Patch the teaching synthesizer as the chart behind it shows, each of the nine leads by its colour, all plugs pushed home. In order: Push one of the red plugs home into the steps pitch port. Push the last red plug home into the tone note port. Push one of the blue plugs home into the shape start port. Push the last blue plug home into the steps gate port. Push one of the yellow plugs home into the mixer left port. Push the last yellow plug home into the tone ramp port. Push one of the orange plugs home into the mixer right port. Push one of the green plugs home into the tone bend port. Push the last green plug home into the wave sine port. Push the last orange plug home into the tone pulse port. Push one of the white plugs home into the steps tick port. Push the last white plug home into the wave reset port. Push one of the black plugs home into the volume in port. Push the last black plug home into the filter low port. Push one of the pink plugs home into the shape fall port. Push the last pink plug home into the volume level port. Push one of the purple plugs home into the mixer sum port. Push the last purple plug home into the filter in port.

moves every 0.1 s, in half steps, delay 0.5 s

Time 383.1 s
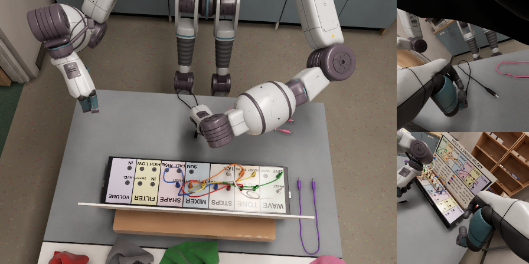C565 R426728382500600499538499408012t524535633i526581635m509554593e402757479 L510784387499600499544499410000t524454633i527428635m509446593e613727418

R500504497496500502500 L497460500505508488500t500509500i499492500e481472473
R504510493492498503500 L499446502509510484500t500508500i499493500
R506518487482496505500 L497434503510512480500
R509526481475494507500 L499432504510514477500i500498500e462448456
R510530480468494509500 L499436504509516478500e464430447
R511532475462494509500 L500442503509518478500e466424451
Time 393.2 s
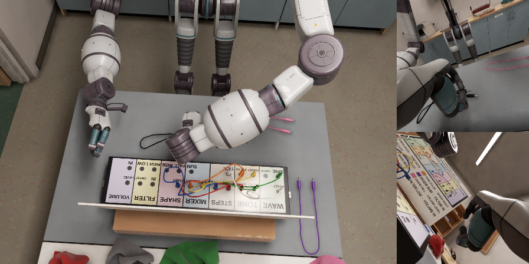C565 R423761350480536409534415459012t524535633i526581635m509554593e412768523 L504781379516599506514504401000t525457634i528432636m509444578e587690393

L450484475488480535500
L450484475488480535500
L450488478487478533500e531524516
L449488476485478532500e529524518
L448486478484478534500e527530518
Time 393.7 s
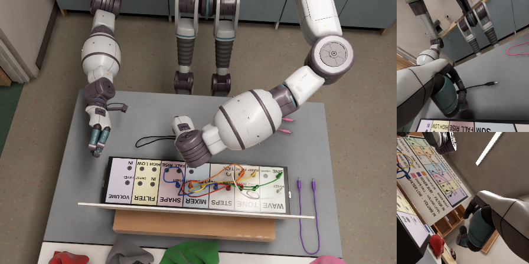C565 R423761350480536409533415459012t524535633i526581635m509554593e412768523 L489776371483599500533505406000t525457634i528432636m509444578e596694396

L448488478482478532500
L448488478482478532500
L445484478481480531500
L445488478479480530500
L443490480478482531500e501542520
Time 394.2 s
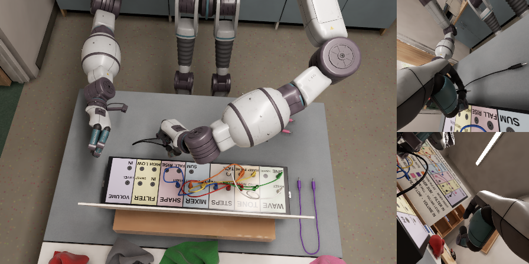C565 R423760350480536409534415459012t524535633i526581635m509554593e412768523 L475772365460590485547506412000t524457634i528432636m509444578e601699399

L446490479476484530500
L448490481478490528500
L449492479479494527500
L455504482482496524500
L462514485484496518500
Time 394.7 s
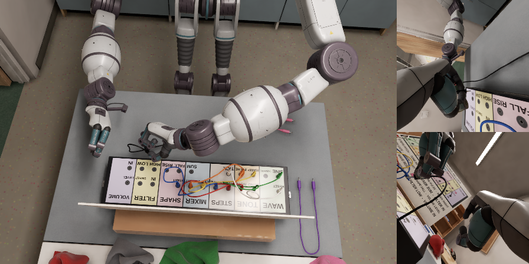C565 R423761350480536409534415459012t524535633i526581635m509554593e412768523 L459767356441570460562508422000t524457634i528432636m509444578e604711405

L474530493488498514500
L486540498e479542524
L493542502497500503500e486528519
L497530500t502492496i501507496e491518513
L500522503t501495498i500504498e495512509
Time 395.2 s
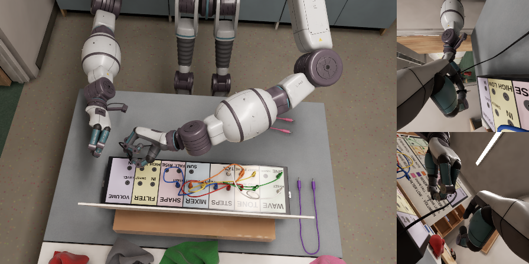C565 R423761350480536409534415459012t524535633i526581635m509554593e412768523 L446766350431549446565509425000t524457634i528432636m509444578e597725411

hold
hold
hold
hold
L498504499503500497500
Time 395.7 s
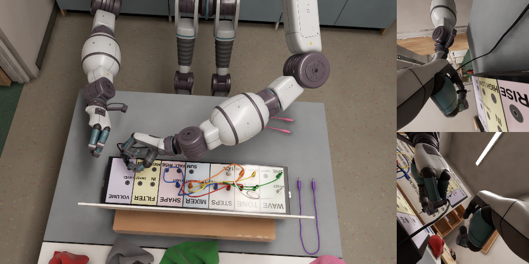C565 R423761350480536409534415459012t524535633i526581635m509554593e412768523 L444774350430545445565509425000t525458634i527432636m509444578e593733416

L498508499504500495500
L497514500504500495500
L499520502504500495500
L499518502
L500514500
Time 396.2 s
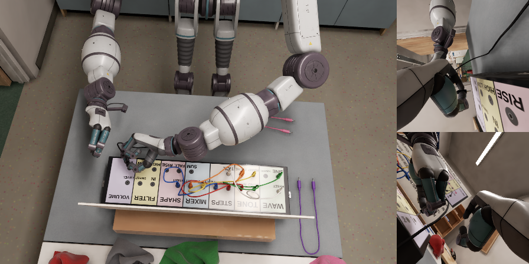C565 R423761350480536409534415459012t524535633i526581635m509554593e412768523 L444774350430545445565509425000t525458634i527432636m509444578e593733416

hold
Lt501494497
Lt502493497i501506497
Lt502492496i501507496
Lt502491496i501508496
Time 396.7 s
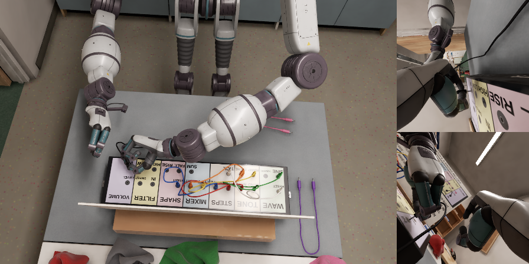C565 R423761350480536409534415459012t524535633i526581635m509554593e412768523 L444779350432549446566509425000t524458634i527432636m509444578e591733415

L500500500t502490495i502509495
L502496501
L502496501
L502500501t501493497i501507497
L502508501t501495498i500504498
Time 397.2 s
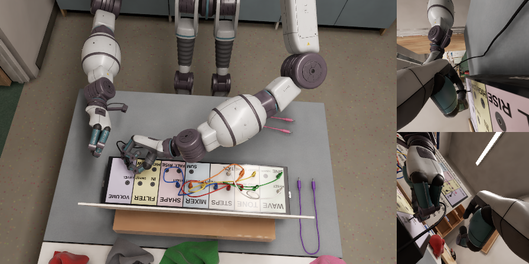C565 R423761350480536409534415459012t524535633i526581635m509554593e412768523 L444779350432549446566509425000t524457633i527432636m509444578e592733415

L502512501
L500508500
Lt501494497i501506497
Lt502493497
Lt502492496i501507496
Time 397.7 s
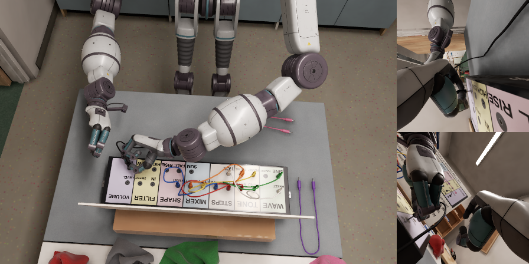C565 R423761350480536409534415459012t524535633i526581635m509554593e412768523 L444779350432549446566509425000t525457633i528432636m509444578e592733415

Lt502491496i501508496
L500504497t503487494i503512494m500500501
L498506496t503486493i503513493
L500508494t503486493i502514492
L501512496i498515491
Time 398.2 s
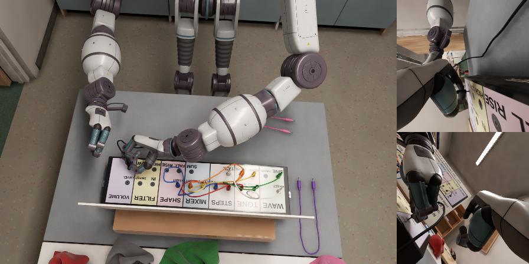C565 R423761350480536409534415459012t524535633i526581635m509554593e412768523 L444780350432549446566509425000t524457633i527432635m509444578e592734416

L503512497t504486493m500500499e500500500
hold
hold
hold
hold
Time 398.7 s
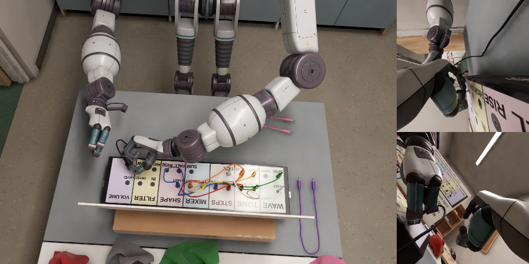C565 R423761350480536409534415459012t524535633i526581635m509554593e412768523 L444780350432549446566509425000t523456633i531432636m509444579e591734416

L502506501
L503506503
L503510503
hold
L502506501
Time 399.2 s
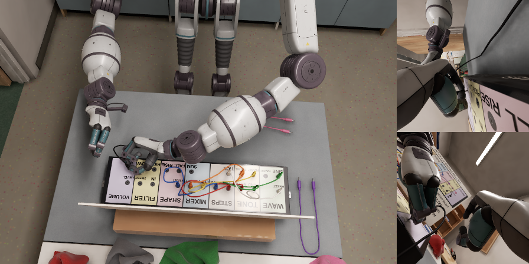C565 R423761350480536409534415459012t524535633i526581635m509554593e412768523 L444781350432549446566509425000t523457633i527432636m509444578e591734416

L502506501
hold
hold
L502504501t502493497i501507496
L500500500500500500500t501500500i500501500
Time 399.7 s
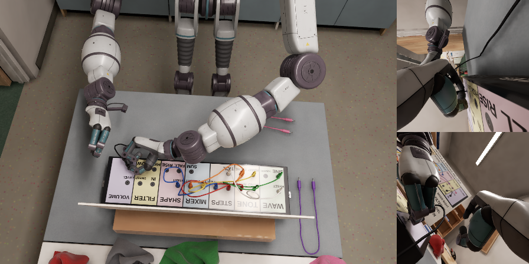C565 R423761350480536409534415459012t524535633i526581635m509554593e412768523 L445781350432549446566509425000t524457633i527432637m509444578e591734416

L497492497t500501500i500499500
L494482495t500501500
L494472492t500501500i500498500
L494472492t500502500
L495482493t499505500i499495499m500500501
Lt500505500i499492499m500501506
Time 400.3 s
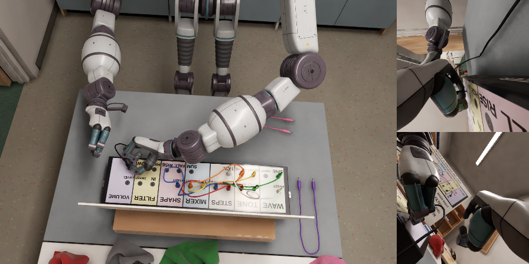C565 R423761350480536409534415459012t524535633i526581635m509554593e412768523 L445781350432549446566509425000t523457633i527432637m509444578e591734416

Lt500502500i499495499m500500507
Lt501499500m500500507
Lt500497500m500500507
Li500501500m500501506
Lt500498500m500501505
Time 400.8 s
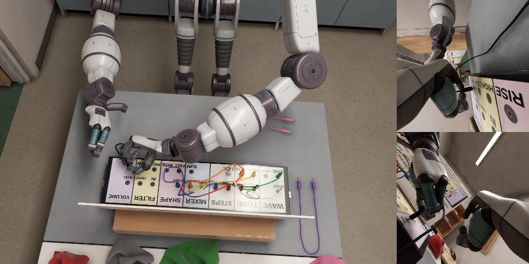C565 R423761350480536409534415459012t524535633i526581635m509554593e412768523 L443776348432549446566509425006t523461633i527427636m509444579e591731414

Lm500500503
hold
hold
hold
Lm500500501
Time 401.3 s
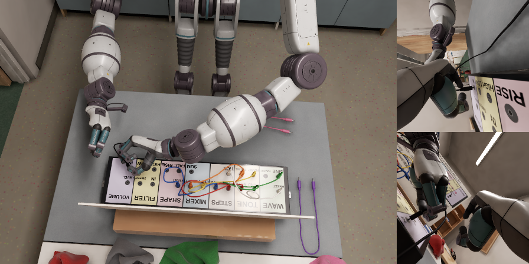C565 R423761350480536409534415459012t524535633i526581635m509554593e412768523 L443776348432549446566509425005t524460633i526424636m509446590e591731414

hold
Lm499500501
Lt500497500i500504500
Lt500495500i501505500
Li501506500
Lt500496500i501506500m501500500
Lt500497500i500500499
Lt500498499i500504498
Lt502490494i502512493m500500497
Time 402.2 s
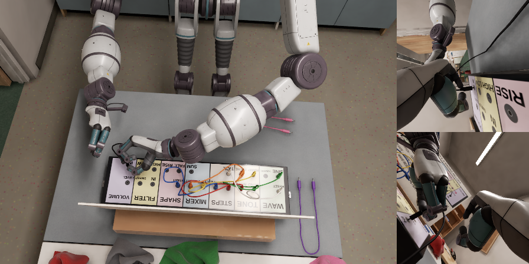C565 R423761350480536409534415459012t524535633i526581635m509554593e412768523 L443776348432549446566509425003t524459633i526425636m508446593e591731414

Lt503483490i504519489m500501496
Lt503480488i504521487m500501496
Lm500500496
Lt503483491i504518490m500500496
Lt503481489i503519488m500500496
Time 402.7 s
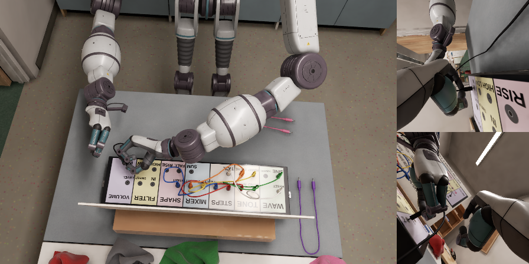C565 R423761350480536409534415459012t524535633i526581635m509554593e412768523 L443776348432549446566509425000t524454634i527429636m509446593e591731414

Lm500500496
L500504500m500500496
L501508498m500500496
L503514497
L504522495i503520488m500499498e497506503
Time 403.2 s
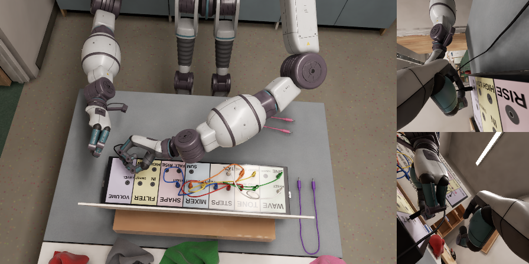C565 R423761350480536409534415459012t524535633i526581635m509554593e412768523 L443776348432549446566509425000t524453632i527432635m509446586e591732414

L504528495498500499500e496508505
L505530494m500498498e498510506
hold
hold
hold
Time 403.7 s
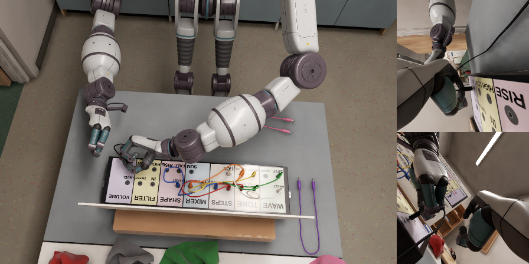C565 R423760350480536409534415459012t524535633i526581635m509554593e412768523 L443776348431549446566509425000t524452632i528432635m509446580e590732414

R501500496501496498500 L503512497t504483491i504518489m500500501
R503500497504492498500 L498502499499500502500t502492496i501509494m500501506
R503500500510486495500 Lt501504500i500496499m500502510
R509500502514480491500 L500500500t501509502i499491501m500503511
R512498505515476489500 L506492505t501509502i499490501m500500508
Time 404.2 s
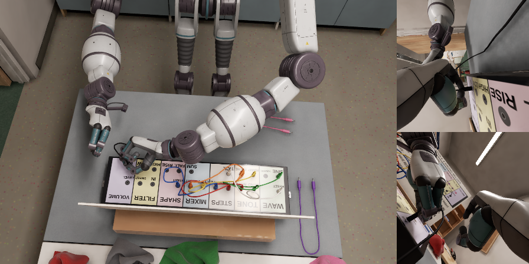C565 R423761351480536409534415459012t524535633i526581635m509554593e412768523 L443778348432549446566509425000t523452631i528432635m509444578e590732414

R513502506518472489500 L512482511i499493501m500499505
R513502506519472487500e365388466 L519468514t500502500i500498500
R512504505520472486500e370376455 L522460517i500501500e540468490
R515506508522472487500e376360441 L527452518500498500500e546462487
R516506509521474489500e387354432 L531452519501496498500
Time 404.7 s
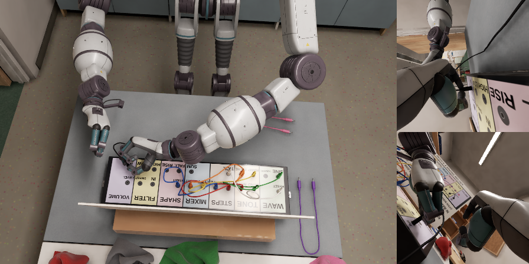C565 R426762351495545411535417456012t524535633i526581635m509554593e396759522 L444777349431549446566509425004t524459633i527424635m509447591e591733415

R516504512521478489500e411362432 L538454517504494495500
R518506513522480490500 L543464514505490494500
R518500513519484493500 L542472510504488495500
R518502513515488495500e475440465 L536486510505488494500
R522502511512490495500e479442463 L532488506505488494500
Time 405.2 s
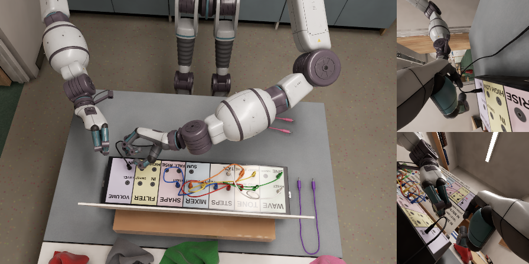C565 R432763353521559422537421451012t524535633i526581635m509554593e364728509 L450766353433549444567509427007t524462633i526422635m509446593e603724412

R517498507512492495500e479434457 L533484502505488494500
R515500508513492498500e482438463 L534490503507486495500
R516504512513494498500e487450470 L536494505508486494500e526444488
R519498512511494496500e491454471 L534486506508486494500e529476504
R519500512511494496500e491452468 L537490509508486494500e533516523
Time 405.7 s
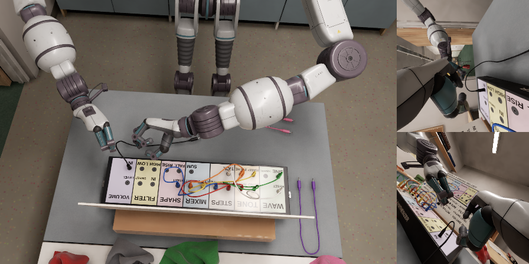C565 R437764357535568435539427444012t524535633i526581635m509554593e354707498 L461760356442554439575508435007t524461633i526422635m509446593e615708408

R528498517517494496500e493458472 L545488510508482494500e540550543
R546498527525494496500e496474483 L564482509512474492500e549556554
R552500532528494495500e499492492 L570480508514472491500e548540548
R544500528522494496500e501504498 L558482506511476494500
R535498520518496497500e503506497 L546488506510480495500
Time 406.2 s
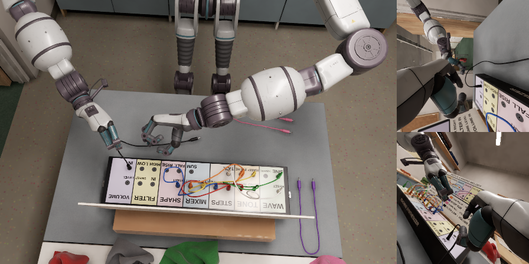C565 R442764360540573444540431439012t524535633i526581635m509554593e350693489 L470757358453561436583508445007t524461633i526422635m509446593e623699408

R534500519517496496500e502492486 L539490505510482495500
R534498519518496495500 L539490505510484495500
R534498519518498495500e499460465 L541488504508484497500
R534500519517498496500e502458462 L541488504508484497500
R534500519517498496500e503462463 L540490506508484497500
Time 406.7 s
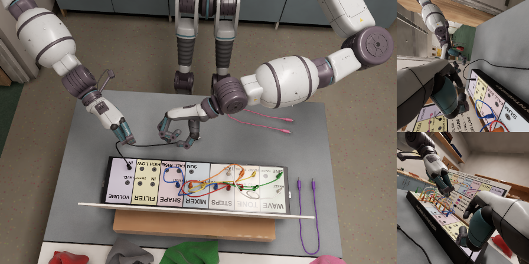C565 R452764367545580461541443429012t524535633i526581635m509554593e350690487 L485753360469569435593507463007t524461633i526422635m509446593e632707417

R537498522521500494500e506462460 L547486507511480496500
R543504527526500491500e508460454 L559486509514476496500
R549502529528500490500e512460450 L567478506515472498500
R553502531528500490500e515460447 L575476505517470499500
R551510529528500490500 L581480508518468497500
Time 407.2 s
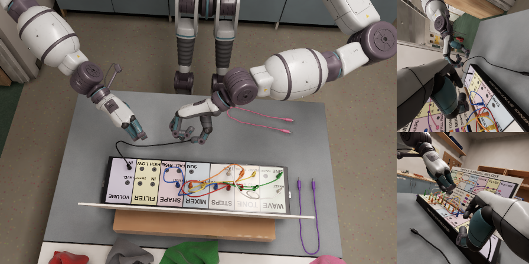C565 R461764373549584474541452422012t524535633i526581635m509554593e350684480 L497750361481575437597506478007t524461633i526422635m509446593e638708423

R547512523526500491500 L583478509520468499500
R542518516522502493500 L581476508518468500500
R539526510521504494500 L581478508520468502500
R537536506520504496500 L581478508519466503500
R535542499517504496500 L583476506519466503500
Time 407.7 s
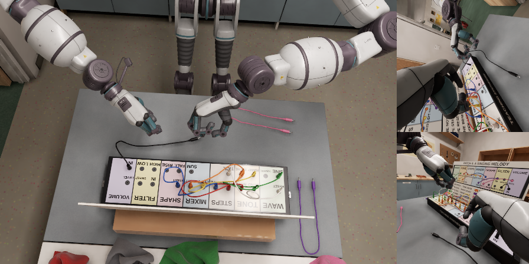C565 R475765382556582496537470412012t524535633i526581635m509554593e354673466 L517745363499585447600506506007t524461633i526422635m509446593e650704431

R534550495514504499500 L585478506517466505500
R529554491513504501500 L585476506519468506500
R526556483511504502500 L584478507517468507500e544458547
R524566481510506504500 L584478507516466509500e543456551
R523564480507504504500 L585478506516466509500
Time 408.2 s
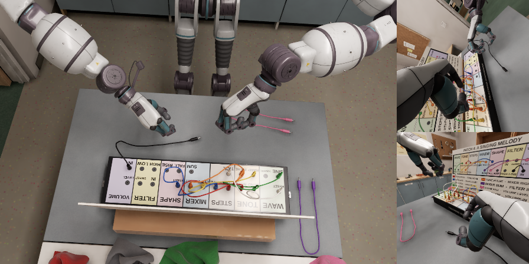C565 R485773385561579509533486407012t524535633i526581635m509554593e360673454 L539740366510593464593504537007t524461633i526422635m509446593e662697442

R518546486506504502500 L587476507516468509500
R509526492 L587478507515468510500
R503510497 L586478509514468512500
R500502500 L580480509514468512500
L570484508511472512500
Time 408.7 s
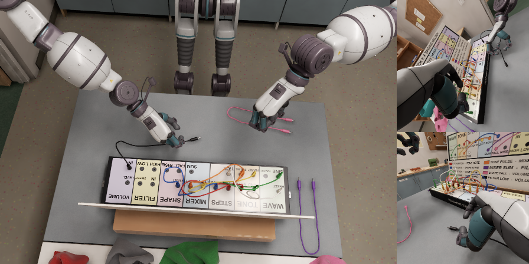C565 R492789382560578516529496405012t524535633i526581635m509554593e370681441 L562734369511598482577503563007t524461633i526422635m509446593e673687455

L555488504508480509500
L538492502505486504500
L521494500503492503500
L507498501
R500500500
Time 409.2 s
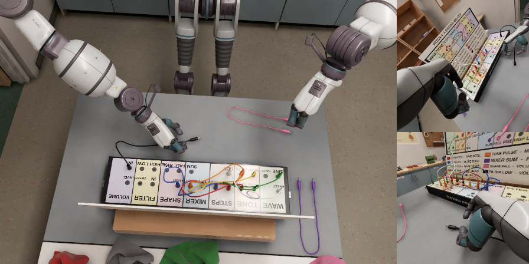C565 R493792381560579516528498404012t524535633i526581635m509554593e372683440 L583729372503600497556501583007t524461633i526422635m509446593e682676472

hold
hold
R509506502
R517512505502500501500
R530522508e523512477
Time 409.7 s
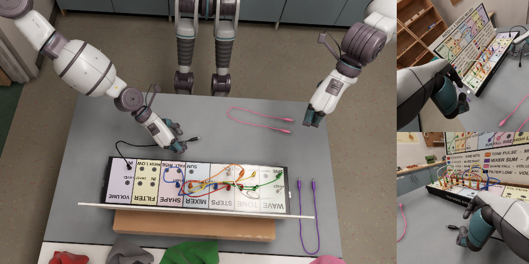C565 R493792381560579516528498404012t524535633i526581635m509554593e372683440 L588728372500600499550501586007t524461633i526422635m509446593e684673476

R539528510e527522476
R539530513e526526480
R529526509
R520518504
R510520504
R504518501500502500500
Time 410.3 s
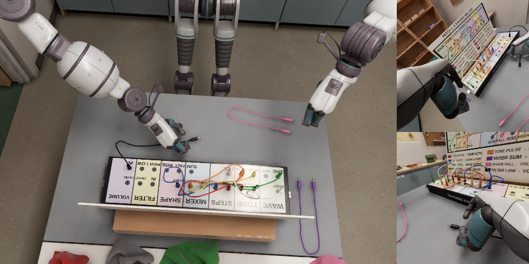C565 R498796382559579516528498404012t524535633i526581635m509554593e376686436 L588727372500600499550501586007t524461633i526422635m509446593e684673476

R502516501
hold
R502514501
Rt497499501
Rt496499502i499500501
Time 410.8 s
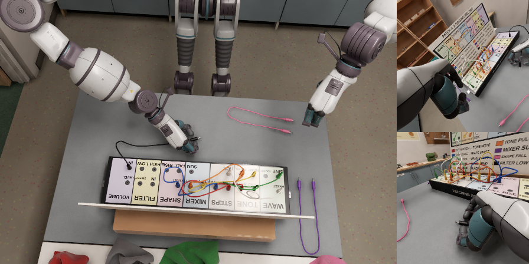C565 R504801384559579516528499404012t525535633i526581635m509554593e379691434 L588728372500600499550501586007t524461633i526422635m509446593e684673476

Ri499501501
R502512501t497502502i499498501
R502510501t498504501i500496501
hold
Ri501495500
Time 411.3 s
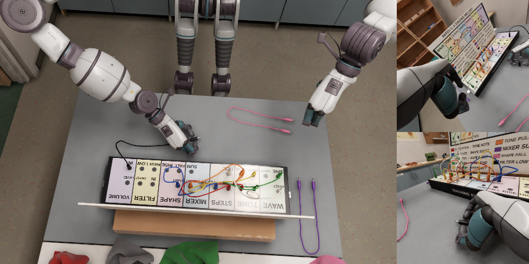C565 R504802384559579516528499404012t526536632i526581635m509554593e380692434 L588728373500600499550501586007t524461633i526422635m509446593e684673476

Ri501495500
hold
Rt497502501i500496501
Rt497503501i500496501
Ri500495501
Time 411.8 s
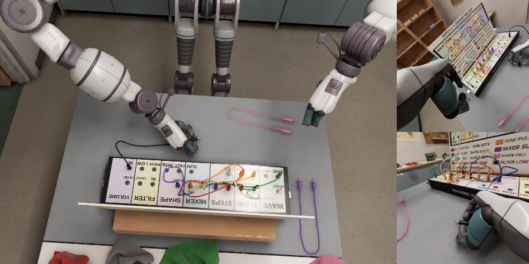C565 R504802384559579516528499404008t526538633i526577635m509554593e380691434 L588728372500600499550501586007t524461633i526422635m509446593e684673476

Rt498504500i501495500
Rt498500500i500499499
Rt498504499i500497498m500500498
R502508501t498506498i501494497m500499496 L500500497
R499504502t498507498
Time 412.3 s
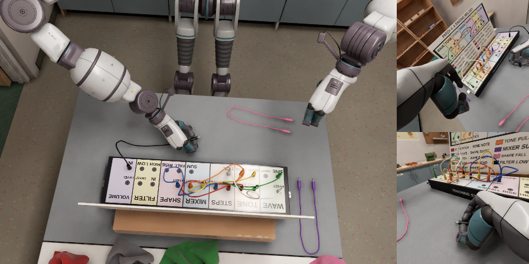C565 R504802384559579516528499404002t526540633i527571636m509554593e380691434 L588727372500600499550501586007t524461633i526422635m509446593e684673476

R500498500i501494497m500500496
R500492500m500500496
R500486500m500500496
R500482500t500504498i501496498m500500496
R502474501t500502499i500498499m500500496
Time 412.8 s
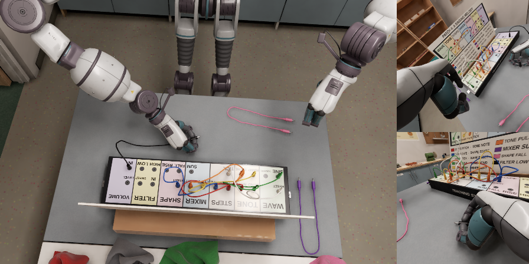C565 R504802384559579516528499404000t526542632i528568635m509554590e380692434 L588727372500600499550501586007t524461633i526422635m509446593e684673476

R502462501m500501497
R500454500
R498462499m500501500e498456490
R499476502e501470490
R500490500e500486494
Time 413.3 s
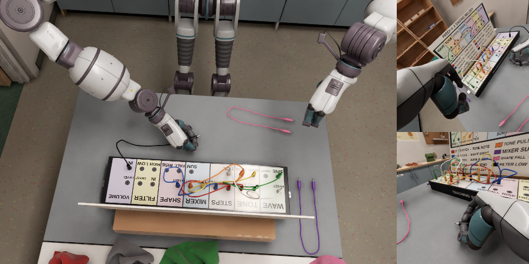C565 R504798384559579516527499404000t524542633i528568635m509554584e379688434 L588727372500600499550501586007t524461633i526422635m509446593e684673476

R500498503
hold
R500500500
hold
R499500502500498500500t501504498i501496498
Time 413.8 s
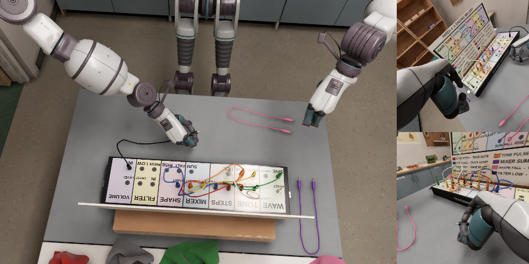C565 R504789384559579515527498404000t524542633i527568635m509555582e378680432 L589727372500600499550501586007t524461633i526422635m509446593e684673476

R493496505500494500500t501505498m500500499
R485490508500490500500i501495498m500501498 L496502499
R478484513499486502500 L489504498497500503500
R472480513497482503500 L477510493493500505500
R471478512496478507500t501506498m500500499 L460516488489500509500
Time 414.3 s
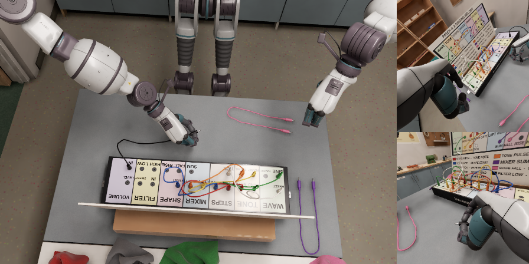C565 R504789384559579516528499404000t524542633i527568635m509555582e378680432 L588727372500600499550501586007t524461633i526422635m509446593e684673476

R469476510494476513500t501507497i501495497 L441524483485500514500
R471474506490476520500t501508497i501494497m500500499 L426530475480498517500e486534474
R469472505487476523500i501493496 L415536473476498519500
R470472503485476524500t501509496i502492496 L409536473474498520500
R470476503485478524500t501510495i502491495 L412538476476498519500
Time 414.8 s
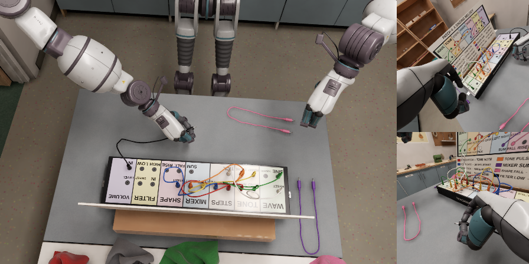C565 R500786387557580521537498407000t525542633i528567635m509556580e375675434 L586728371498600497550504586007t524461633i526422635m509446593e683674475

R473476503484480521500e516434490 L421530478477498517500
R475478502486482519500t501511495i501490495e499460507 L429526478478500516500
R475480504486482519500t501509496i501492496e490474515 L426532478478500516500
R472476505482480521500t500506498i500494498m500500499e486474519 L415536476476498519500
R468476506479478521500t500505498i501495498e482474524 L406540473474498520500
